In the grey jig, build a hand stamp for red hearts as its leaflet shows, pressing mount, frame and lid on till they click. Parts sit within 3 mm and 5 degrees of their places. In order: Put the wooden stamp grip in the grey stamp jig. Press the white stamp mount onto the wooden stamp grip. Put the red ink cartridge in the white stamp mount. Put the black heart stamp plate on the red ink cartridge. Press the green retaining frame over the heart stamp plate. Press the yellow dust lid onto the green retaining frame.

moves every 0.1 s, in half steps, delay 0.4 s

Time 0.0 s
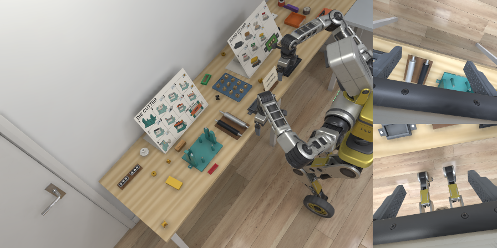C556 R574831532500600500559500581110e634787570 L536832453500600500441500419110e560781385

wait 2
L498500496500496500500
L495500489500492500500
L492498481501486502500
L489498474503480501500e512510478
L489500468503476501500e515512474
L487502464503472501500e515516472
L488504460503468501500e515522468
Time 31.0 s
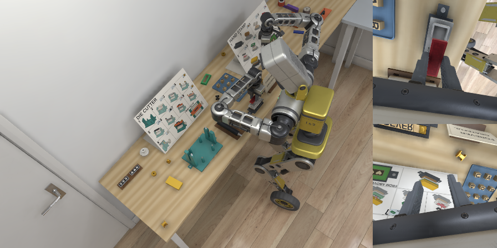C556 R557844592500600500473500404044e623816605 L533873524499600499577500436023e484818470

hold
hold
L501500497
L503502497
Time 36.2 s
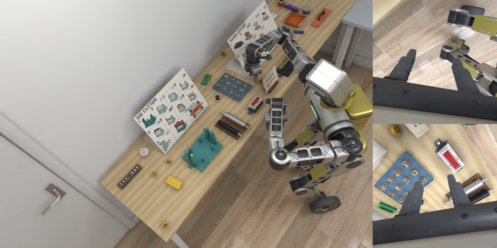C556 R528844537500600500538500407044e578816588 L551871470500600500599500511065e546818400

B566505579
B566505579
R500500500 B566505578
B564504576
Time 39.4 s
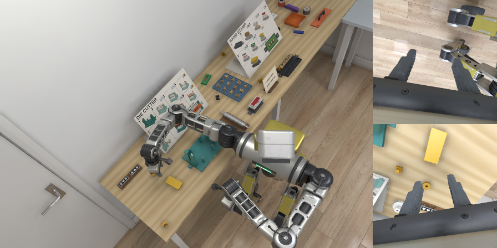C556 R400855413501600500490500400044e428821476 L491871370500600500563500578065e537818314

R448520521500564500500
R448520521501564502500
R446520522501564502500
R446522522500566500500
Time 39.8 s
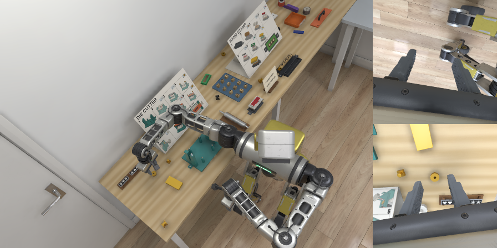C556 R389860418500600500444500417044e428822476 L491871370500600500563500578065e537818314

R448522521500566500500
R448520521500564500500
R446520522501564502500e488490477 Le501500502
R446520522501564502500
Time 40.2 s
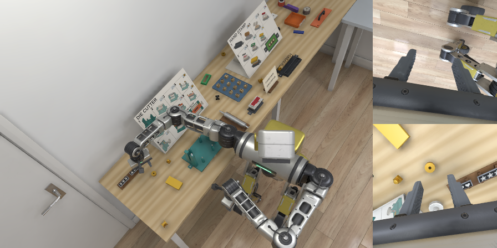C556 R377864423500600500412500453044e427822474 L491871370500600500563500578065e537818314

R448520521500564500500
R450524520500566500500
R451526518500566500500
R461528516500564500500
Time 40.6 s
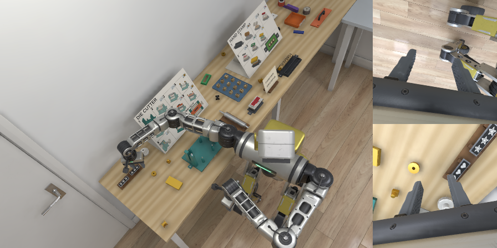C556 R365869428500600500400500501044e424821469 L491871370500600500563500578065e537818314

R472530511501560502500
R485530506501536502500
R494526502500512500500
R500516500
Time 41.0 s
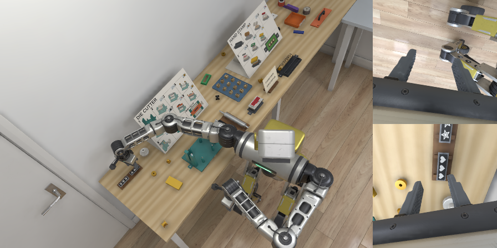C556 R355874432501600500413501549044e421820461 L491871370500600500563500578065e537818314

hold
R501500502
hold
hold
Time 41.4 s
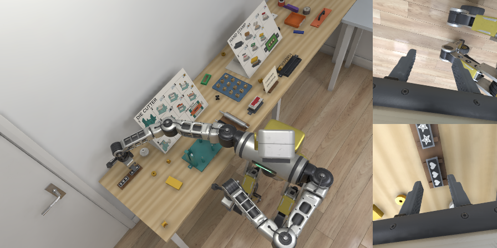C556 R352880433500600500426500567044e420822457 L491871370500600500563500578065e537818314

hold
R500528500
R501554502
R499550503
R500528500501498502500
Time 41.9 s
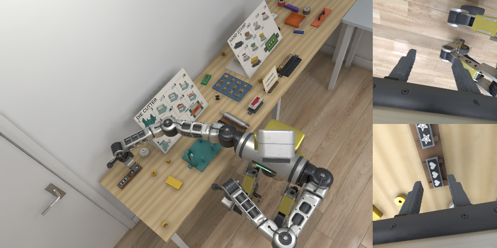C556 R352880433500600500426500567044e420822458 L491871370500600500563500578065e537818314

R500514500
R500510500500500500500
hold
hold
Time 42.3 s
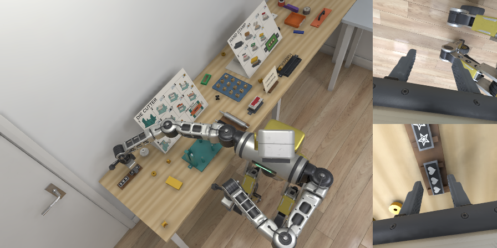C556 R352888433500600500426500567044e420824457 L491871370500600500563500578065e537818314

R500500500500500500474
hold
R500500500
hold
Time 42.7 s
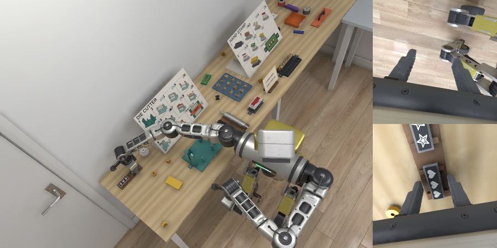C556 R352891433500600500425500566044e420825457 L491871370500600500563500578065e537818314

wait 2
R500484500
R503464501500498500500
R515440500500484500500
R533424502500470500500
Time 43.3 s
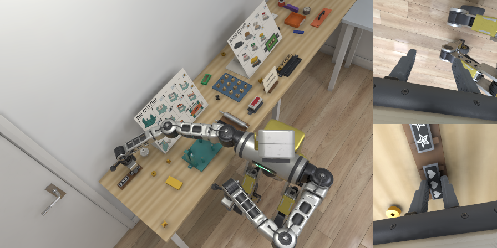C556 R352891433500600500425500566022e420825457 L491871370500600500563500578065e537818314

R555426501500464500500
R572438503502462499500
R583452503501462497500
R590462502499464498500
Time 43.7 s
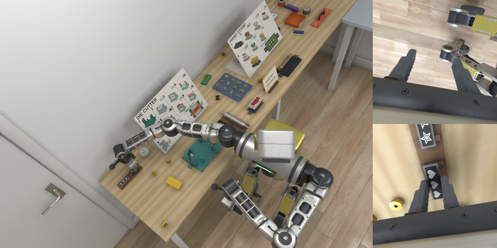C556 R353884433500600500422500563022e420823460 L491871370500600500563500578065e537818314

R592470503499464498500
R594472503499462498500
R596474502501462497500
R593474501501462497500e537514539
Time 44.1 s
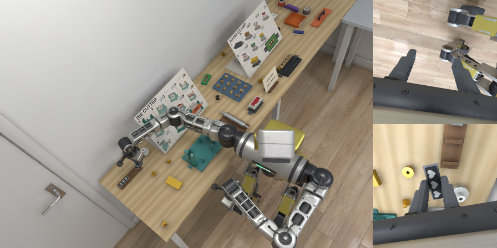C556 R368870434499600501408499539022e427821475 L491871370500600500563500578065e537818314

R582476501499462498500e529516529
R567482501498464496500
R539492501500478496500
R513498499
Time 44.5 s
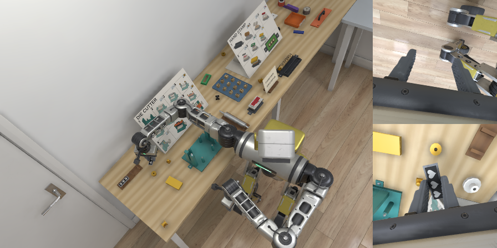C556 R388863435499600501401499512022e436823487 L491871370500600500563500578065e537818314

hold
R500500500500500500500
R500500500
B499500499
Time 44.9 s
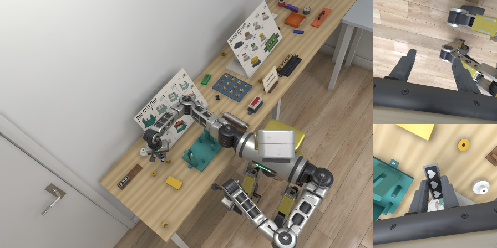C556 R402859435500600500401500488022e441825492 L491871370500600500563500578065e537818314

B495500494
B489500485
B480501474
R502500504 B472501463
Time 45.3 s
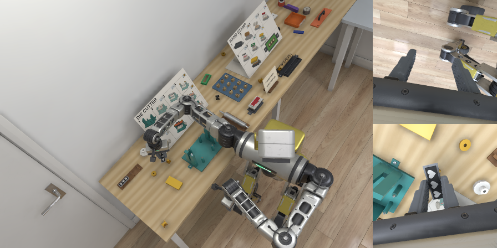C556 R402859435500600500401500488022e441825492 L491871370500600500563500578065e537818314

B464501453
B458502445
R501500502 L499500503 B453503438
R501498502 B448503432
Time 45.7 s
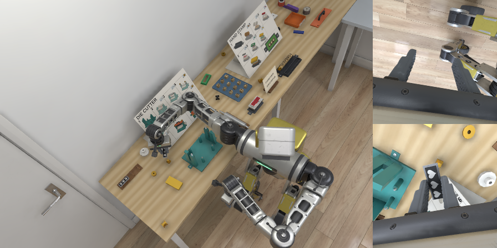C556 R406859444500600501400500492022e447825500 L491872376500600500566500575065e535818319

B445504427
B442504423
B441504421
R503500501 B441504421
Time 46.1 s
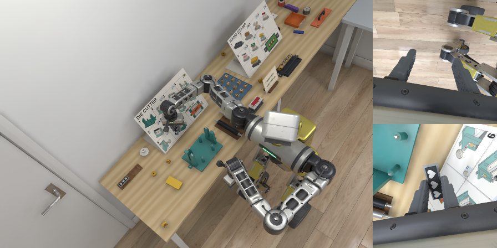C556 R424859480500600500400500508022e473825528 L497871399500600500578500563065e531818335

B442505423
B444504426
R499498498 B448504431
L500500500 B453503437
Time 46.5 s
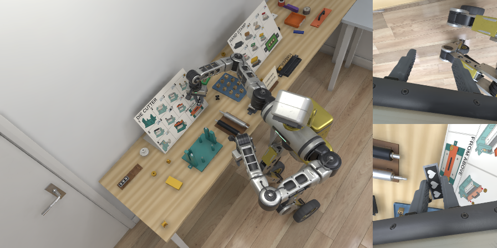C556 R459859526500600500405500531022e518825560 L511872429500600500590500544065e529818359

B458502444
B464501452
R497500499 B471501461
L499500498 B479501471
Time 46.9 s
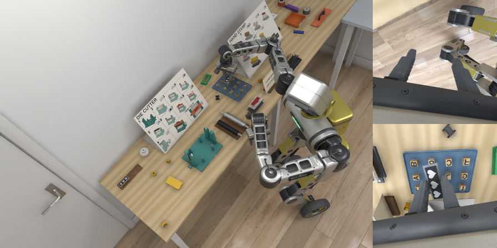C556 R502859560500600500414500552022e568825581 L532871455500600500598500522065e533818383

R497500497 B487501482
R497502497 L497500497
hold
hold
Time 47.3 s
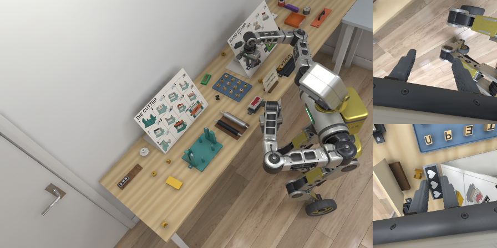C556 R535859578500600500423500564022e603825588 L548871469500600500600500507065e539818397

hold
hold
hold
hold
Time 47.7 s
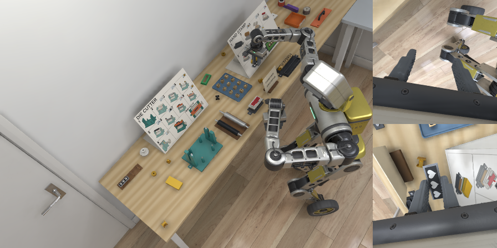C556 R541859580500600500425500566022e610825588 L551871471500600500600500504065e540818400

R495502493500482500500
R489504485500462500500
R484508476500446500500
R481510469500436500500
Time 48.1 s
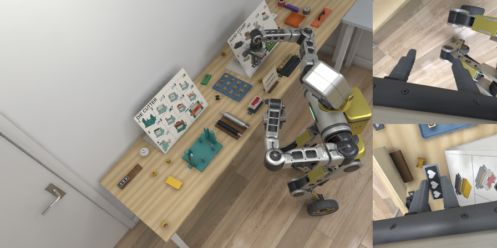C556 R541859580500600500425500566022e609825588 L551871471500600500600500504065e540818399

R480510463500432500500
R479510459500434500500
R479512459498434501500
R481512460498432501500
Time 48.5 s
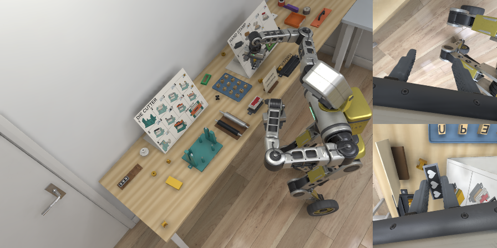C556 R539860576501600500408500540022e607824589 L551871471500600500600500504065e540818399

R485512459500432500500
R486512456501434502500
R486512456498434501500
R489512457498432501500
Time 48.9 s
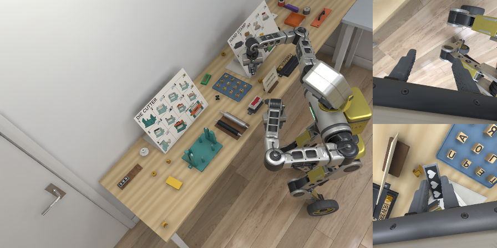C556 R534863567500600500401500490022e602823589 L551871471500600500600500504065e540818399

R491512456500432500500
R495512457500432500500
R497512456500434500500
R499512455498434501500
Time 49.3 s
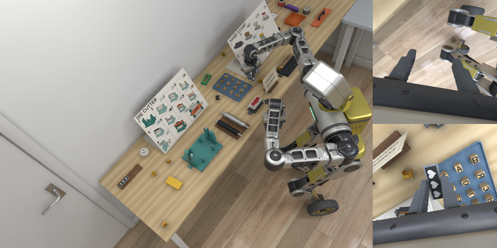C556 R531865558500600500418500443022e596822589 L551871471500600500600500504065e540818400

R501512454498432501500
R503510455500432500500
R505510455500434500500
R508512456500434500500
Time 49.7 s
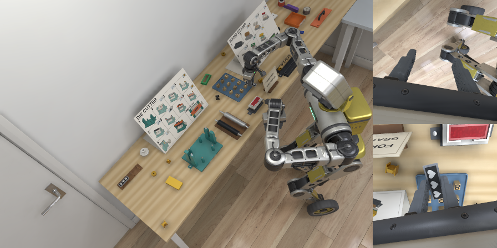C556 R530868548500600500457500410022e590821588 L551871471500600500600500504065e540818400

R510514457500432500500e476494495 Le502500499
R510514457498432501500e477494492
R509514459498434501500e477496492
R512518465500434500500e477500492 Le502500499
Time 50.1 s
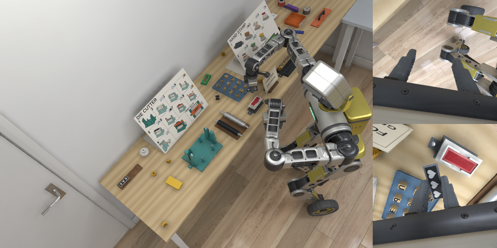C556 R531871538500600500506500400022e585821587 L551871471500600500600500504065e540818400

R510518472500440500500e482502492
R506514482500452500500e488502496
R503516492500474500500
R501518497500492500500
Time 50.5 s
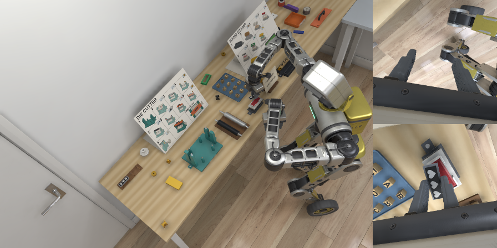C556 R533874529500600500555500416022e579821585 L551871471500600500600500504065e540818400

R502512499
R500504500
hold
hold
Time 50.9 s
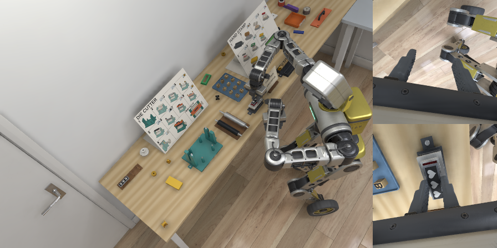C556 R535878526500600500576500435022e576821584 L551871471500600500600500504065e540818399

hold
hold
R498498501
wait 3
R498504501500498500500
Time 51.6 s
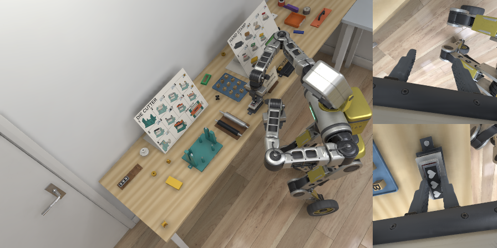C556 R535879526500600500576500435022e576821584 L551871471500600500600500504065e540818399

R498508501
R500510500
R500508500
R500508500
R500506500
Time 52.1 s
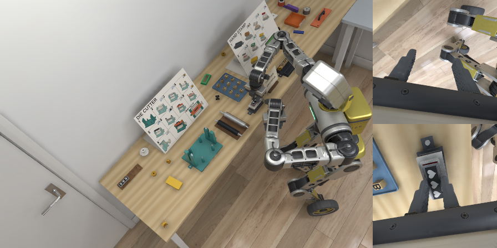C556 R534879526500600500577500436022e576821584 L551871471500600500600500504065e540818399

hold
hold
hold
R500500500500500500510
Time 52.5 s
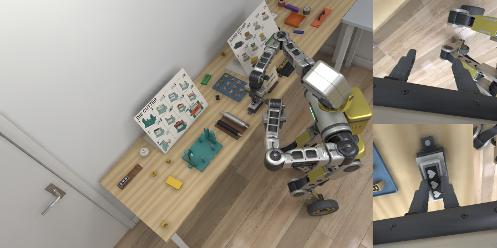C556 R534881526500600500577500436022e576822584 L551871471500600500600500504065e540818399

R500500500500500500509
R500498500
R500486500
R497474499500498500528
R484468498500488500500
R468468496500476500500
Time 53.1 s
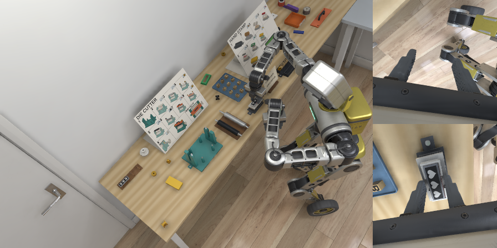C556 R534881526500600500577500436031e576822584 L551871471500600500600500504065e540818399

R456472494500472500500
R454480493500474500500
R469490498500482500500
hold
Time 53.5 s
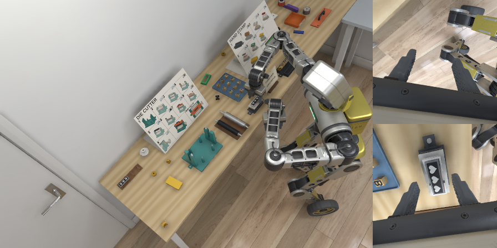C556 R533876526500600500579500439059e575821584 L551871471500600500600500504065e540818399

R500500500
hold
hold
hold
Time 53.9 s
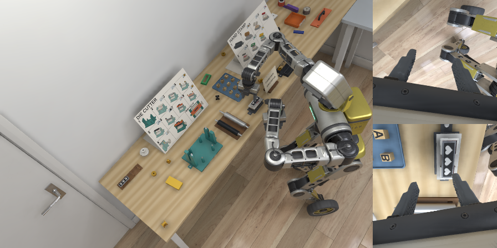C556 R524872525500600500589500454059e569820581 L551871471500600500600500504065e540818399

B504500496
B513500484
B527499468
B540498453
R499502503 B549498441
